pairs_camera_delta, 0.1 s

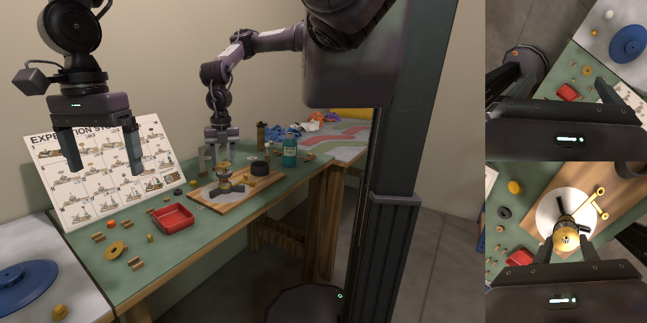R -66 0 847, 3 93 36, 99 -8 12, 49. L -236 7 427, 4 93 36, -98 -4 20, 110. Base. Camera 434, -4 -93 -36

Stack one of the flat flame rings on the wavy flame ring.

R: position x=+0 y=+3 z=+1 rotation rx=-0.1 ry=+0.0 rz=+0.0 grip=-10 | base forward=+0 left=+0 turn_left=+0.0
